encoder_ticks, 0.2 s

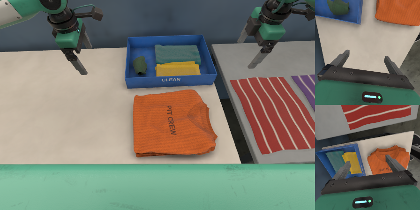R joints 115 58 -109 109 -81 84 -43, 562 -310 321, 10 1 -100, -99 -5 -10, 110. L joints 99 54 -90 114 92 -91 -27, 547 249 308, 11 0 -99, -99 -5 -11, 110. Torso joints 688. Base. Head 0 57. Camera 125 0 665, 54 0 -84, 0 -100 0
3359,2706,804,3293,1126,3000,1554,110,3170,2658,1025,3342,3094,1012,1744,110,688,0,0,2048,2047,2700

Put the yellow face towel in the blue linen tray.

3370,2723,809,3309,1133,3015,1554,110,3186,2690,1019,3360,3107,1006,1729,110,688,0,0,2048,2047,2700
